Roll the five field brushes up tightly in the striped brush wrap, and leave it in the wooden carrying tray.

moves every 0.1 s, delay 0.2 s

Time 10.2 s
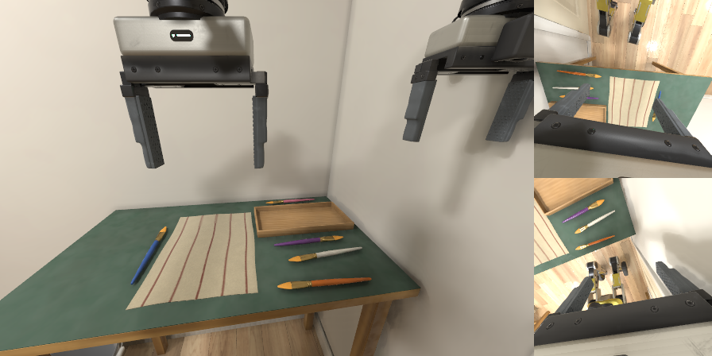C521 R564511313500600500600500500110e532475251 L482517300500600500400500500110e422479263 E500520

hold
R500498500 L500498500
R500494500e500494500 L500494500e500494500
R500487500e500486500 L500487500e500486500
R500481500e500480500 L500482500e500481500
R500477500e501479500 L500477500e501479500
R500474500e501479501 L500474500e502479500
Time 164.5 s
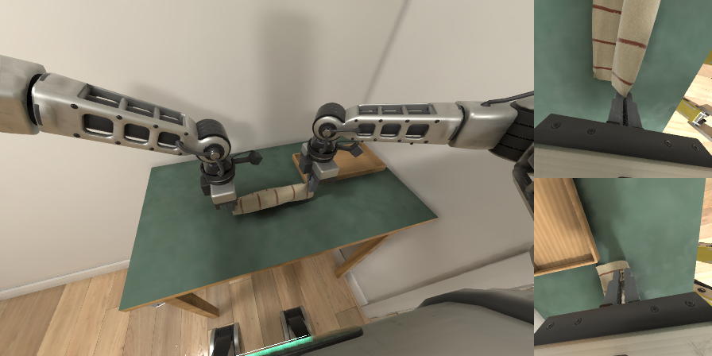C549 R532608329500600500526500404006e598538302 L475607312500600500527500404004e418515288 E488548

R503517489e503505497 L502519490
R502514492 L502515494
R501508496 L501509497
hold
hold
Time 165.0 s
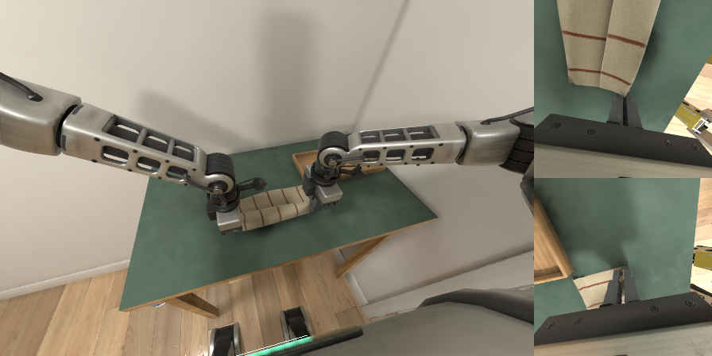C549 R534618322500600500526500404006e599541301 L476618305500600500527500404004e421520290 E488548

hold
R500501500500500500538 L500500500500500500540
hold
hold
hold
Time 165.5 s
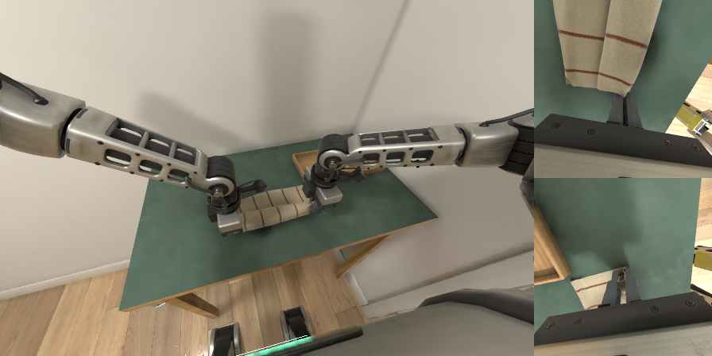C549 R534618322500600500526500404044e599541301 L476618305500600500527500404040e421520290 E488548

hold
hold
R501491501 L499491500
R502477501 L498476500
R498470509 L497470509
R491475524 L495476527
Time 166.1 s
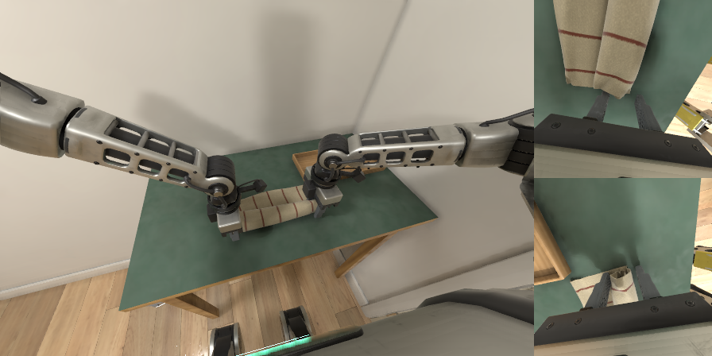C549 R534613322500600500526500404044e600539300 L476613305500600500527500404044e419517289 E488548

R485487535 L494488541
R482499540 L494500545
R483505538 L495506542
R485507532 L496507537
R490505522 L498505526
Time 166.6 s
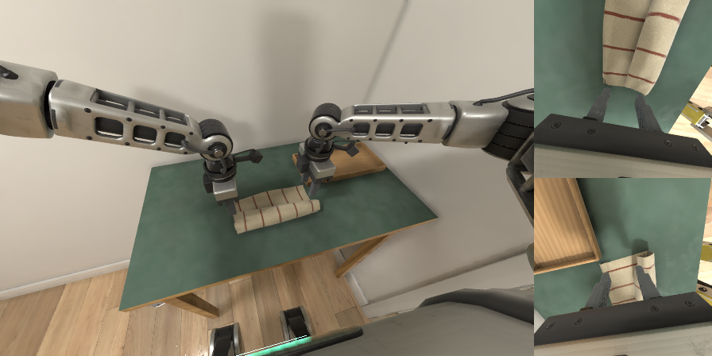C549 R527608340500600499526499404044e590538308 L473608325500600500527500404044e420519290 E488548

R495502510 L499502512
hold
hold
hold
R501510499500500500491 L501510496500500500491e503501501
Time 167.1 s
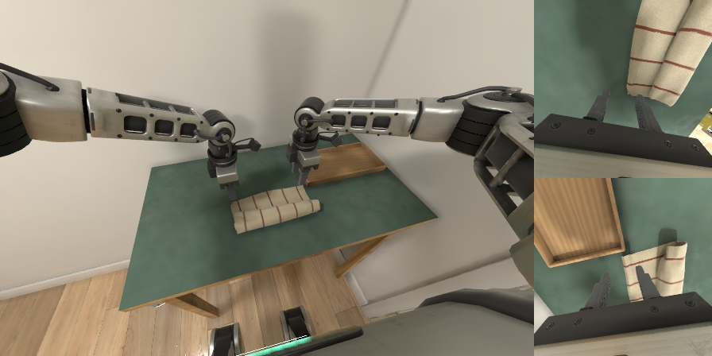C549 R524609346500600500526500404044e585539310 L473609332500600500526500404044e422522291 E488548

R501520498e497505501 L502519492
R500522498 L502521492
R499517499 L501518494
R500514499 L501514496
R500511500 L500511499
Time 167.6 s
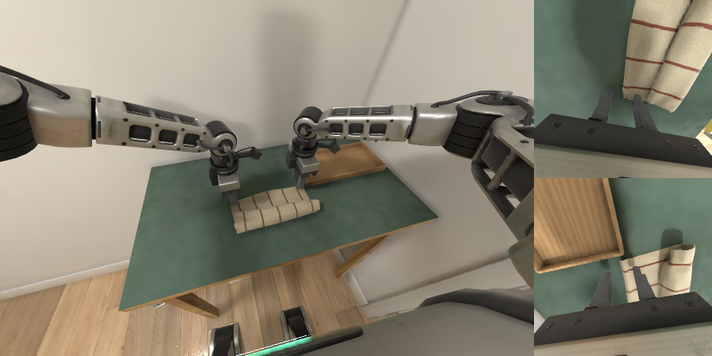C549 R524616345500600500527500404035e584542310 L473616329500600500527500404035e423525292 E488548

R500506500 L500506500
hold
hold
R500502500500500500465 L500503500500500500465
L500504500
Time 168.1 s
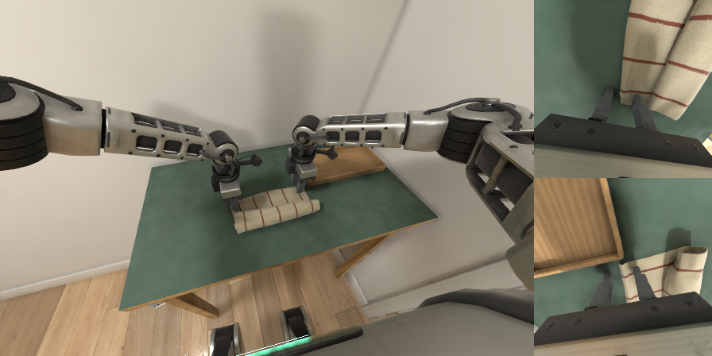C549 R524619345500600500526500404033e583543310 L473619328500600500526500404035e424527292 E488548

hold
hold
hold
hold
R501500499 L499502500
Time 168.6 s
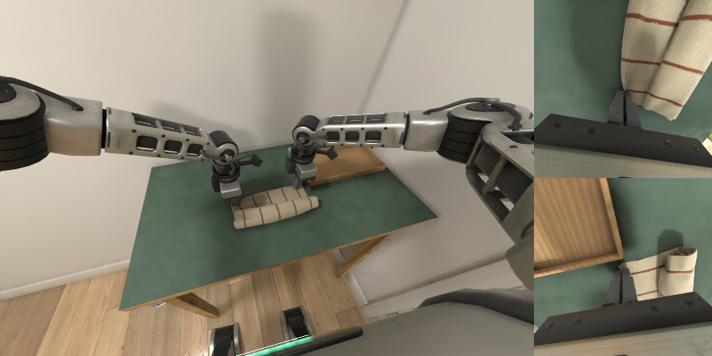C549 R524619345500600500527500404002e583543311 L474619328500600500527500404002e424527292 E488548

R502493495 L500495496
R504484490 L502486490
R505478485502500501500 L504479486501500501500
R505479482503500501500 L504478484503500501500
R506481480503500501500 L504480483504500501500
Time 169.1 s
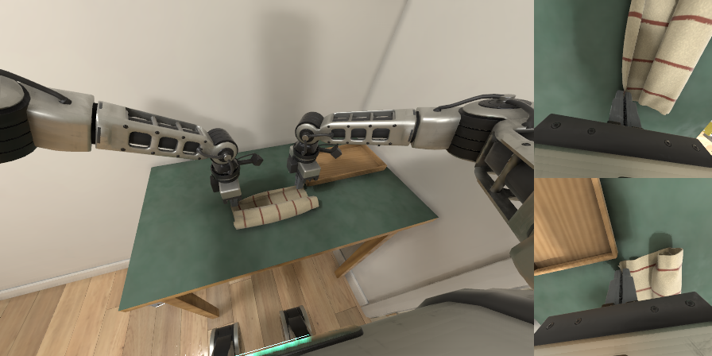C549 R526612340499600502527502404002e588540308 L475613324499600502527502404002e422522291 E488548

R506482480504500501500 L505481483504500501500
R506483480505500501500 L506482482505500502500
R506485479506500502500 L506484481507500502500
R507490478508500502500 L506490479508500502500
R507496477509500502500 L507497477509500503500e514483499
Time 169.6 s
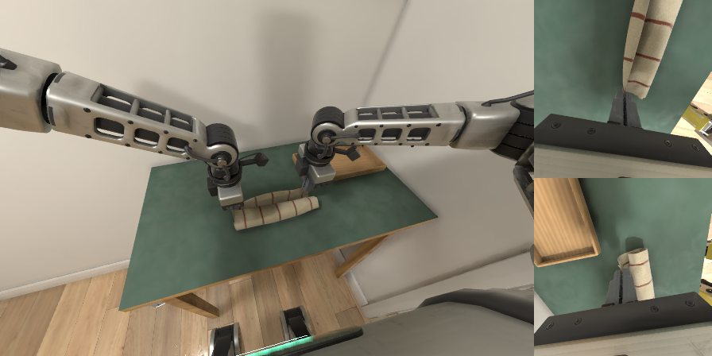C549 R529603328496599512527513404002e598536302 L478603314497599513527513404002e422510288 E488548

R507504476509500502500 L507504478509500503500e520487501
R507510477509500502500 L506509479509500503500
R506513479508500503500 L505514480508500503500
R505516481507500503500 L505516482507500502500
R504516485506500502500 L505516486505500501500
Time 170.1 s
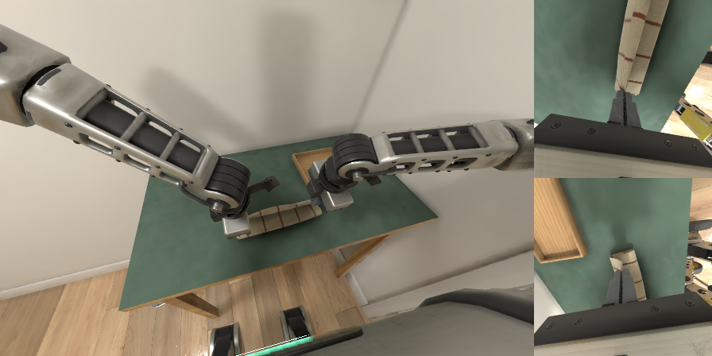C549 R533607316492596528526529408002e607538294 L481608302492595529525530408002e431506289 E488548

R503514489504500501500 L504513490504500501500
R502508494 L502507494
hold
hold
hold
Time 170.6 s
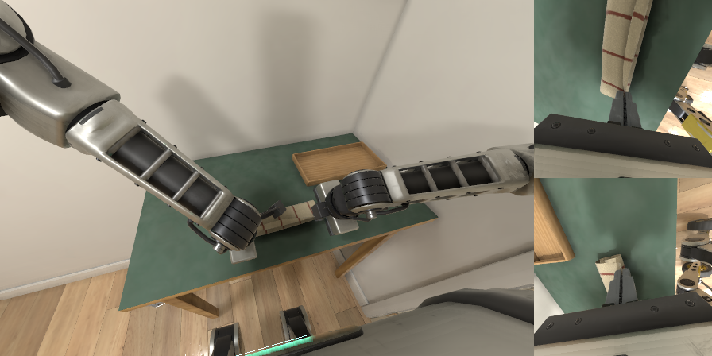C549 R534612312491594533525534409002e609542291 L482612298491594533525534409002e437510292 E488548

hold
hold
hold
hold
hold
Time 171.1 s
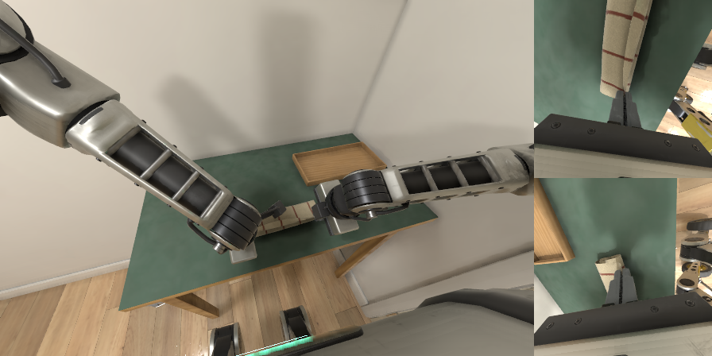C549 R534612312491594533525534409002e609542291 L482612298491594533525534409002e437510291 E488548

hold
hold
hold
hold
hold
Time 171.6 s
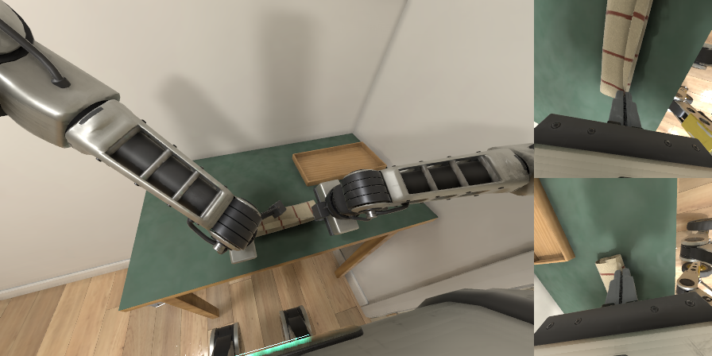C549 R534612312491594533525534409002e609542291 L482612298491594533525534409002e437510291 E488548

hold
hold
hold
hold
hold
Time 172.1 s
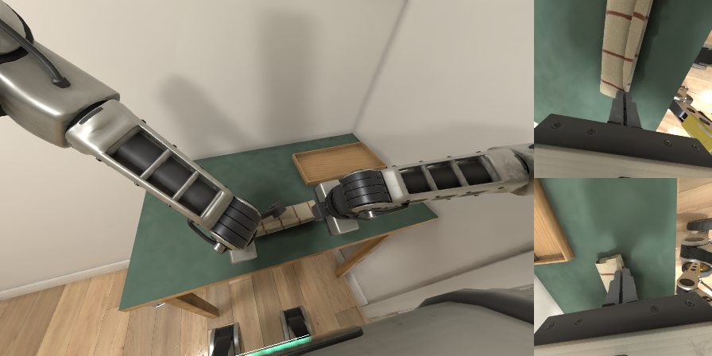C549 R534612312491594533525534409002e609542291 L482612298491594533525534409002e437510291 E488548

hold
hold
hold
hold
hold
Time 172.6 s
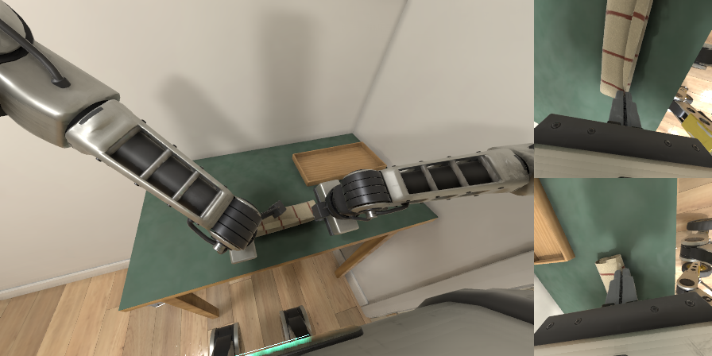C549 R534612312491594533525534409002e609542291 L482612298491594533525534409002e437510291 E488548

hold
hold
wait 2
R501502496494500498500 L500503496494500498500
R502504492488500496500 L502504492488500497500
R502505491486500496500e493493509 L503505491485500496500
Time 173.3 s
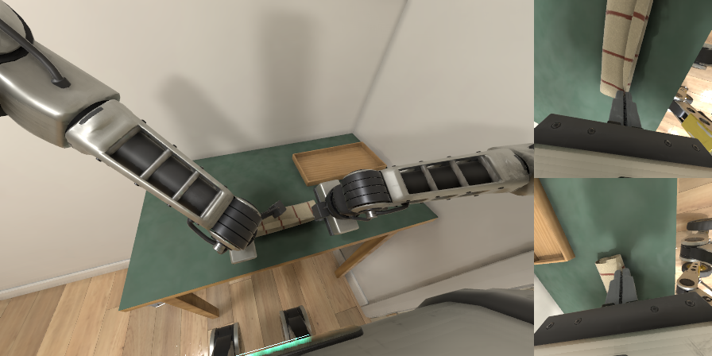C549 R534612311492595529525530408002e608541292 L482612297492595530525531408002e435510292 E488548

R503505490485500496500e493495508 L503505490485500496500
R503506490485500496500e494498507 L503505490485500495500
R503506490486500496500 L503506491486500495500
R502503494492500497500 L502504494491500497500
R500501498497500499500
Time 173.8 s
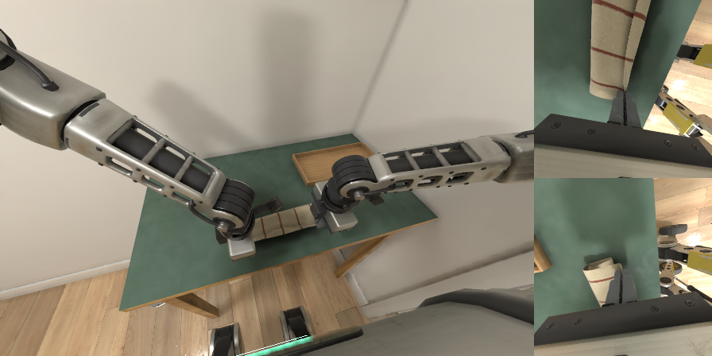C549 R536615306499600503527503404002e605540296 L484616292500600502526503404002e428515291 E488548

hold
hold
hold
hold
hold
hold
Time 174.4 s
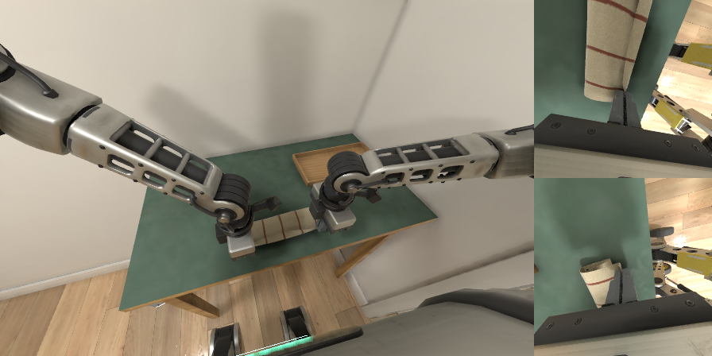C549 R536616306500600500527500404002e604540297 L484616292500600500526500404002e428516291 E488548

hold
hold
hold
hold
R500500500500500500518 L500500500500500500518
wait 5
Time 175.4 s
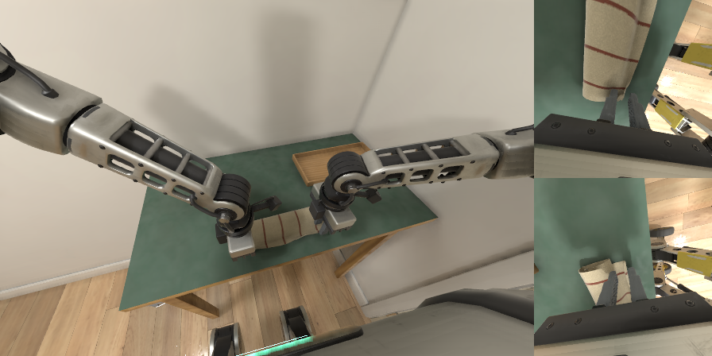C549 R536616306500600500527500404020e604540297 L484616292500600500526500404020e428516291 E488548

R501496496498500500500 L501495496498500500500
R503488489494500499500 L502485489495500499500
R501479489494500498500 L496476488494500499500
R495473495 L481471492497500499500e476478486
R485477500500500500500 L466474497500500500500
R474488505501500500500 L454482498502500501500
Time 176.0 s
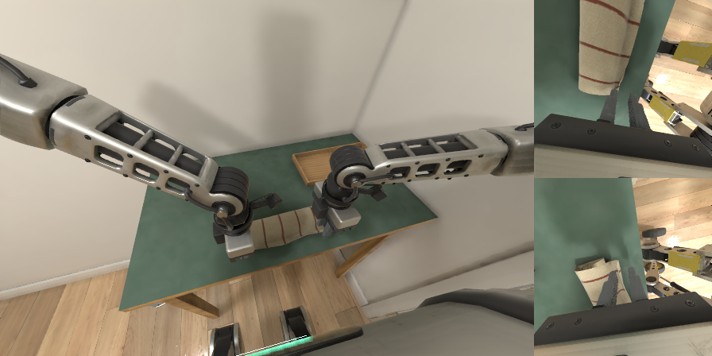C549 R536609302502600494527494404020e604537297 L483608288502600494526494404020e421510288 E488548

R468496508502500500500 L448489499502500501500
R466499508502500501500 L446491500502500501500e448498465
R466500508502500501500 L448491500502500501500e445512460
R466500509502500501500 L451492500e445523456
R469499508502500501500 L456494500501500501500e457523458
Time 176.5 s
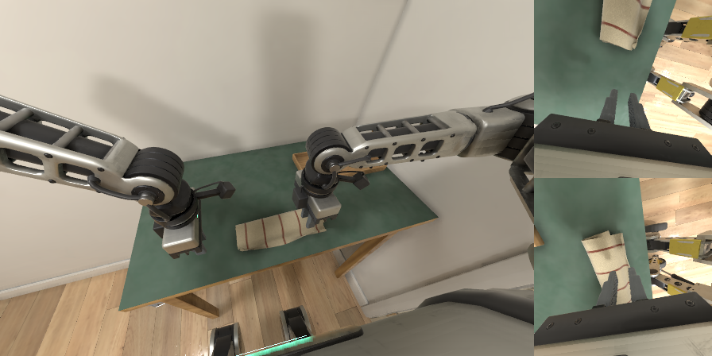C549 R521604305501600497527496404020e590537308 L457599287501600498527498404020e394507270 E488548

R473499507502500501500 L463495500502500501500e468519462
R481500505 L474496500e481514473
R491500502501500500500 L488498501e492507488
hold
hold
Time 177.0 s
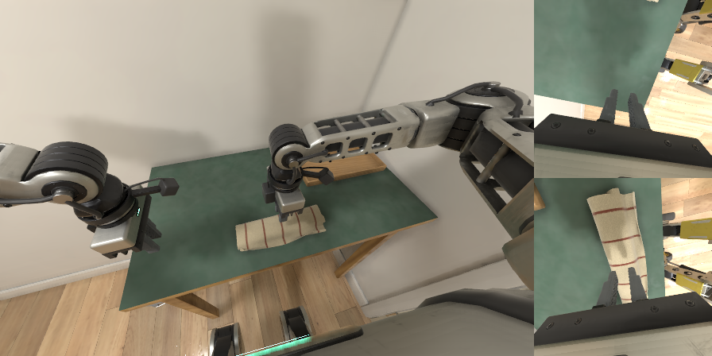C549 R507604309500600499527499404020e578538313 L437596287501600500527500404020e379516253 E488548

L500500500
R500500501500500500540
R500500501500500500540
R500500500500500500540
R500500499500500500516
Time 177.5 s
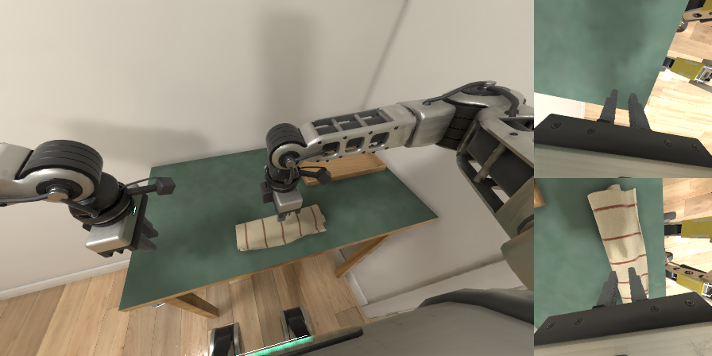C549 R507604309500600500527500404059e578538313 L437596287500600500527500404020e379516253 E488548

hold
hold
R500507501
R501519501
R501527501500499500500
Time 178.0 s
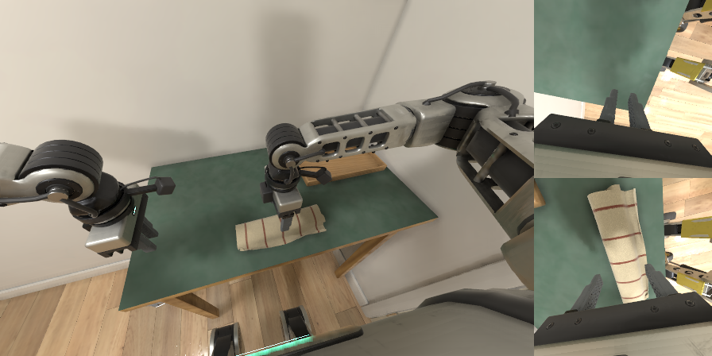C549 R507605309500600500527500404075e578539313 L437596287500600500527500404020e379516253 E488548

R501528500
R500524500
R500519499
R500512500
R500505500
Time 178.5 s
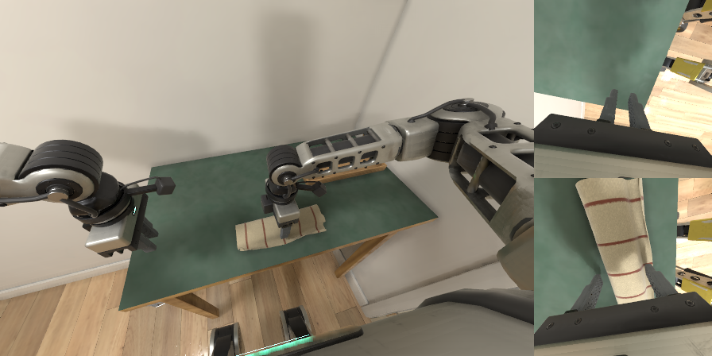C549 R507618309501600500528499404075e577546312 L437596287500600500527500404020e379516253 E488548

hold
hold
R500500500500500500497
hold
R500500500500500500497
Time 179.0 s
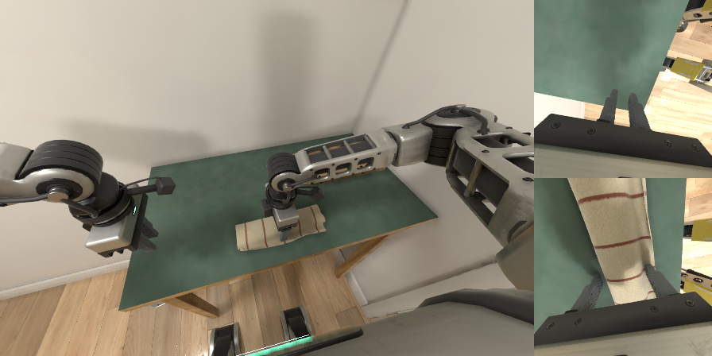C549 R507619309500600500528500404072e577546312 L437596287500600500527500404020e379516253 E488548

hold
R500500500500500500497
hold
R500500500500500500497
hold
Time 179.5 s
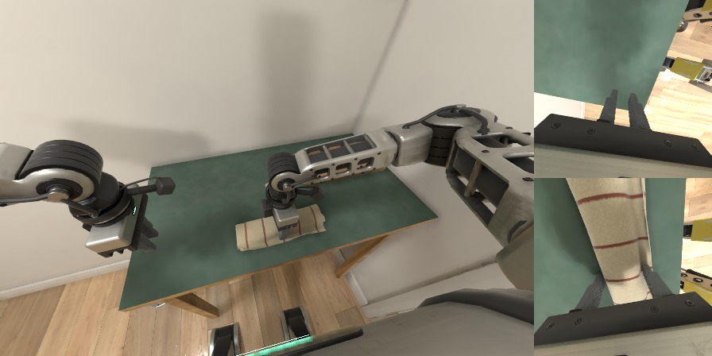C549 R507619309500600500528499404066e577546312 L437596287500600500527500404020e379516253 E488548

R500500500501500500497
hold
R500500500500500500497
hold
R500501501500500501497
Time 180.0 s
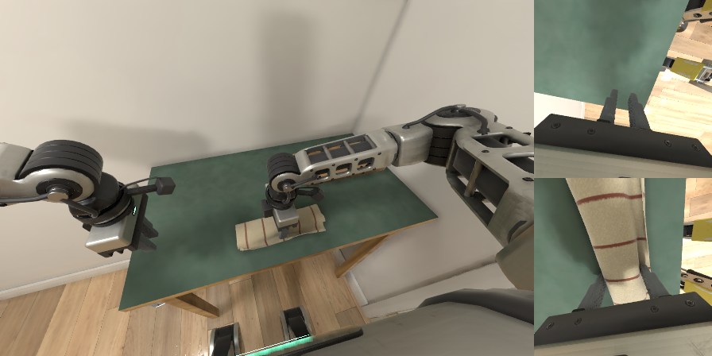C549 R507619309500600500528500404057e577546312 L437596287500600500527500404020e379516253 E488548

Re500498500
R500500500500500500497
hold
R500500500500500500497
hold
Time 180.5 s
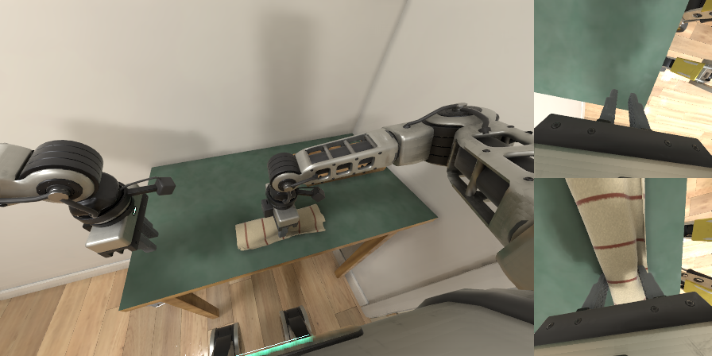C549 R507619309500600500528500404051e577546312 L437596287500600500527500404020e379516253 E488548

R500500500500500500497
hold
R500500500500500500497
hold
R499501500500500500497
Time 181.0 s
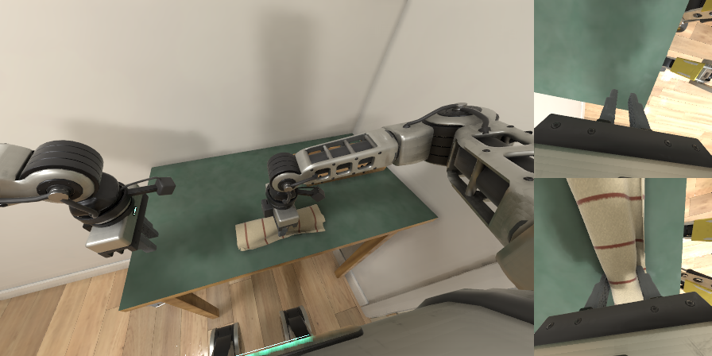C549 R507619309500600500528500404043e577546312 L437596287500600500527500404020e379516253 E488548

hold
hold
R500500500500500500497
hold
hold
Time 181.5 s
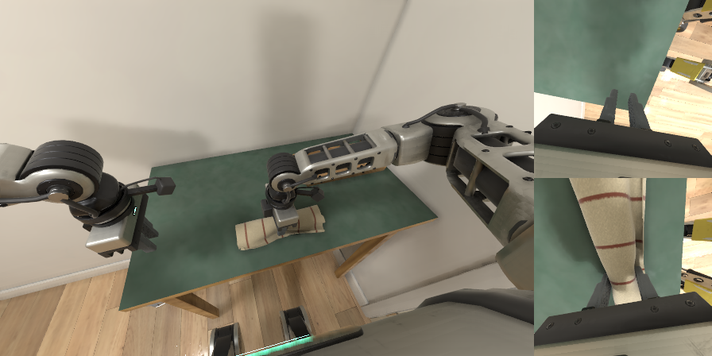C549 R507619309500600500528500404040e577546312 L437596287500600500527500404020e379516253 E488548

R500499500
R500498500
R500497500
R500495500
R500495500
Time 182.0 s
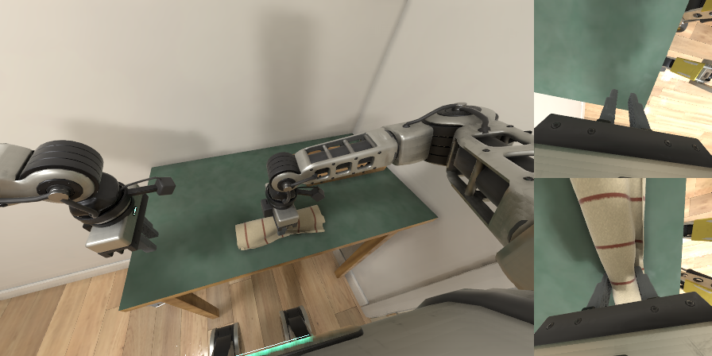C549 R507619309500600500528500404040e577545312 L437596287500600500527500404020e379516253 E488548

R500496500
R500498500500500500497
R500499501500500500496
R501500501500500500508
R501501500500500500497
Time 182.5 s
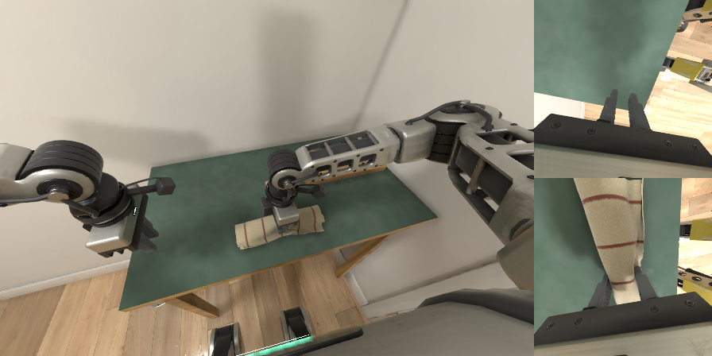C549 R507617309500600500528500404037e577545313 L437596287500600500527500404020e379516253 E488548

R500503500
R500506500
R500506500500500500497
R500505499
R500503499500500500497
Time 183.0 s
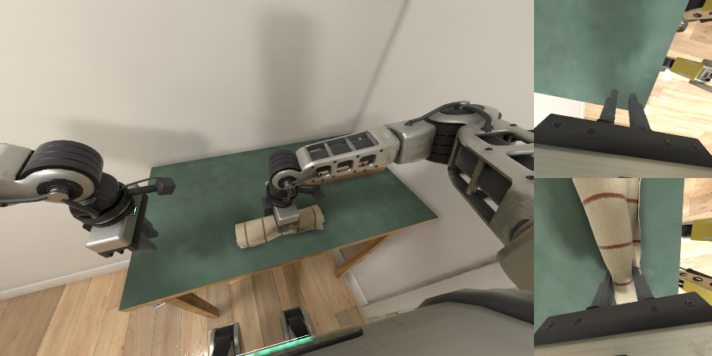C549 R507618309500600500528500404030e577545312 L437596287500600500527500404020e379516253 E488548

hold
hold
hold
hold
hold
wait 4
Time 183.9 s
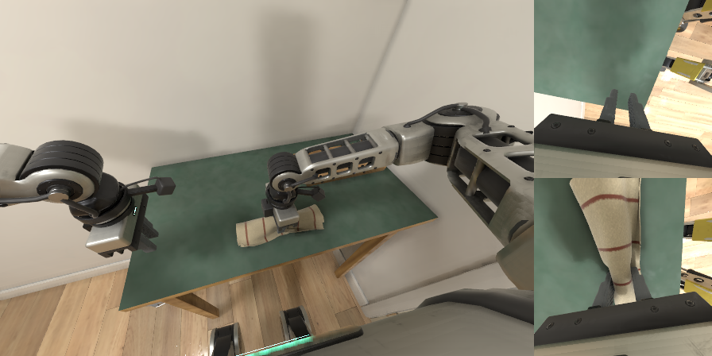C549 R507619309500600500528500404029e577545312 L437596287500600500527500404020e379516253 E488548

R500496499
R500488499
R499478500
R501471503
R508471511501500500500
R517476521
